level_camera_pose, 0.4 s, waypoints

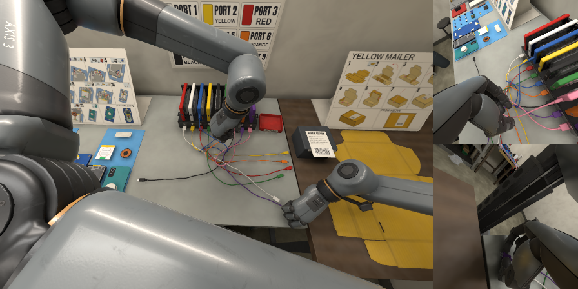R 247 577 99, -19 97 15, -74 -4 -67, 1, tips 17 33 106, 25 57 107, 6 44 73, -13 41 66. L 49 419 317, 44 88 19, 88 -47 9, 15, tips 16 -31 124, 25 -63 125, 6 -63 125, -13 -40 67. Base. Head 18 58. Camera 577, 0 84 54, 100 0 0
R562644275481597515426496433001t500500500i500500500m500500500r500500500 L512605329544588519588453509015t500500500i500500500m500500500r500500500 B500500500 E500500

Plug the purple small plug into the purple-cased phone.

R562644275481597515426496433000t501509497i499491496m500500496r500500496 L510604319571568521568427508015i500501499r500500499
